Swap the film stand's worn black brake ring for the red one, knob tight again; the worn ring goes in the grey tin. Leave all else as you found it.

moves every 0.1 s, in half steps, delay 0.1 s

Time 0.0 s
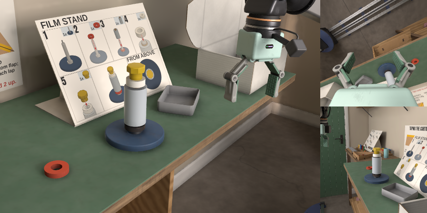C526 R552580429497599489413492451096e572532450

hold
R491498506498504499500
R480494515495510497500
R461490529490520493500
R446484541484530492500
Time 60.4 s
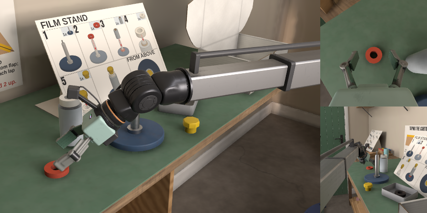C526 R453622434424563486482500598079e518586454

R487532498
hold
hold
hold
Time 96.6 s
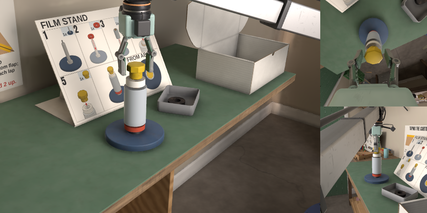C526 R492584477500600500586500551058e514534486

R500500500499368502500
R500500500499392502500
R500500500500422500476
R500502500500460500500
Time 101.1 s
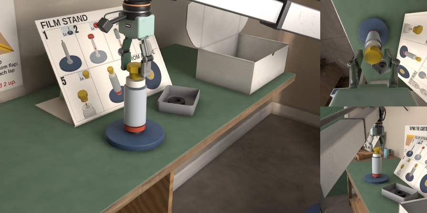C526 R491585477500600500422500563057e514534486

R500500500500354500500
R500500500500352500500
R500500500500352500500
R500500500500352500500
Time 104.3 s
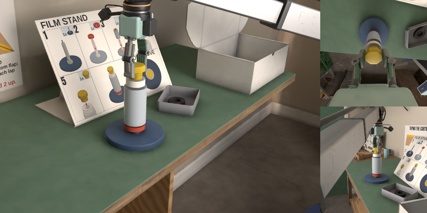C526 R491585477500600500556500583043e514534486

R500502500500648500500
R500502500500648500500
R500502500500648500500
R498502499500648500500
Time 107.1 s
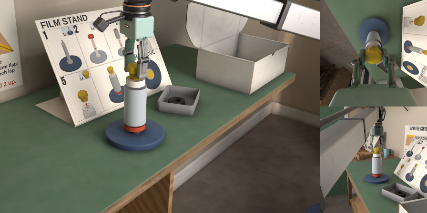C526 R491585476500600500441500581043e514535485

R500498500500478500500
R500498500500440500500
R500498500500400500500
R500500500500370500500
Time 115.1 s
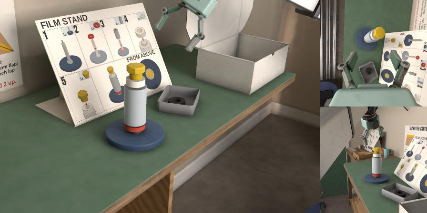C526 R513567485446582479421460546085e565530506

done
